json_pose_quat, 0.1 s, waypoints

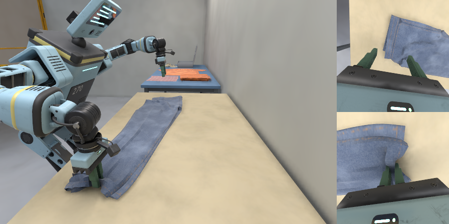R 433 -568 17, 1 6 -100, -12 -99 -6, 11. L 535 354 193, 15 0 -99, 1 -100 0, 83. Base. Camera 686 -1017 405, -8 94 -34, 100 9 -1
{"right": {"position": [0.433, -0.568, 0.017], "rotation": [0.030, -0.998, 0.062, -0.006], "gripper": 0.011}, "left": {"position": [0.535, 0.354, 0.193], "rotation": [0.000, 0.997, 0.007, 0.075], "gripper": 0.083}, "base": [0.000, 0.000, 0.000]}

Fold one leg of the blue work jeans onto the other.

{"right": {"position": [0.433, -0.566, 0.015], "rotation": [0.026, -0.998, 0.059, -0.007], "gripper": 0.006}, "left": {"position": [0.535, 0.353, 0.194]}, "base": [0.000, 0.001, 0.000]}
